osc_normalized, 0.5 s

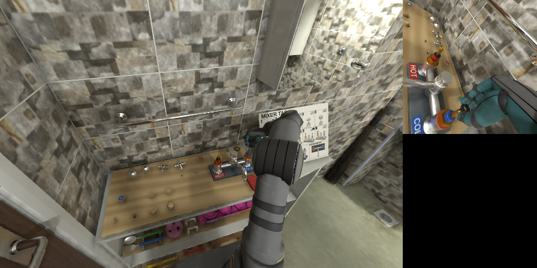R 484 -232 159, 3 2 -100, 82 57 4, 11, tips 12 27 105, 20 50 106, 5 52 105. Camera 22 135 668, 75 -21 -63, -27 -96 0

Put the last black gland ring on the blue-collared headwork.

[-0.001, 0.001, -0.055, 0.000, 0.000, 0.000, 1.00, 0.000, 0.000, 0.000, 0.000, 0.000, 0.000, 0.000, 0.000, 0.000]
